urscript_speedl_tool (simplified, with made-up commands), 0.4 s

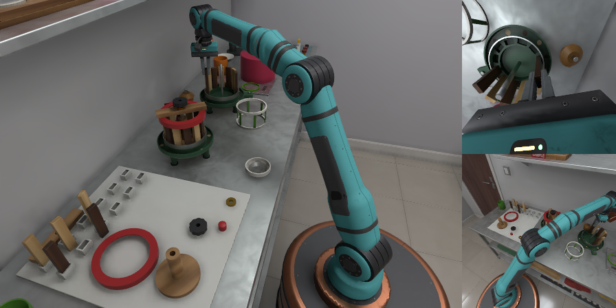R -121 506 1220, -1 100 0, -100 -1 -2, 10. Base. Camera 1499, -1 62 78, 100 2 0

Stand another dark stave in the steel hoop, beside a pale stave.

speedl(in_tool([-0.001, 0.001, 0.032, 0.00, 0.00, 0.00]), a=5)
rq_move(255)
set_base([0.000, 0.000, 0.000])
